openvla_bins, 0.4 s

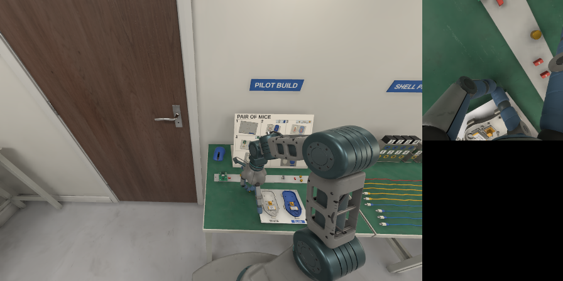R 188 230 777, 0 77 64, 99 -9 12, 0, tips 0 -6 158, 120 0 142, 0 10 158, -121 0 141. Base. Camera 708, 0 -76 -64

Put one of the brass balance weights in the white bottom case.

128 132 132 128 128 128 0 128 128 128 128 128 128 128 128 128 128 128 128 128 128 128
